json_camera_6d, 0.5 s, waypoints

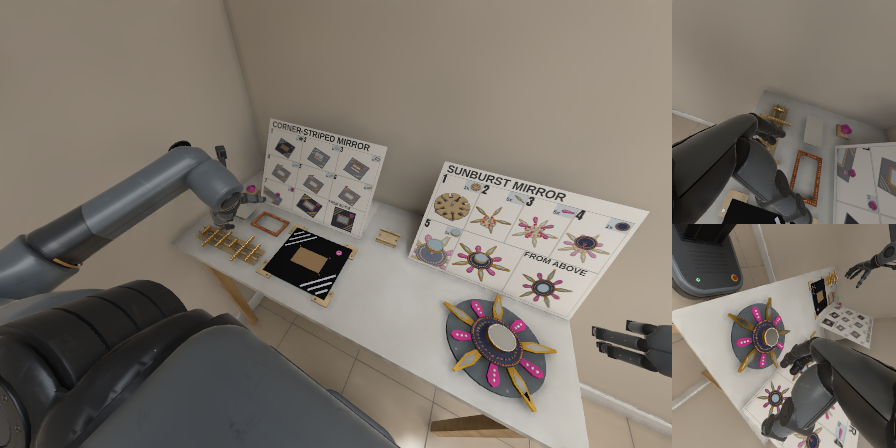R 503 204 379, 46 22 86, -87 -8 49, 74, tips 16 1 123, 28 92 125, 6 92 124, -13 40 67. L -256 -46 647, 32 1 95, 89 -35 -30, 96, tips 17 13 122, 29 -106 123, 6 -107 125, -18 -107 121. Base. Camera 613, 0 -67 -74
{"right": {"position": [0.503, 0.204, 0.379], "rotation": [-0.175, 0.972, -0.154, -0.870, -0.079, 0.486], "gripper": 0.074, "thumb": [0.016, 0.001, 0.123], "index": [0.028, 0.092, 0.125], "middle": [0.006, 0.092, 0.124], "ring": [-0.013, 0.040, 0.067]}, "left": {"position": [-0.256, -0.046, 0.647], "rotation": [-0.327, -0.938, 0.118, 0.889, -0.348, -0.296], "gripper": 0.096, "thumb": [0.017, 0.013, 0.122], "index": [0.029, -0.106, 0.123], "middle": [0.006, -0.107, 0.125], "ring": [-0.018, -0.107, 0.121]}, "base": [0.000, 0.000, 0.000]}

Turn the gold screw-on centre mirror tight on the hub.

{"done": true}
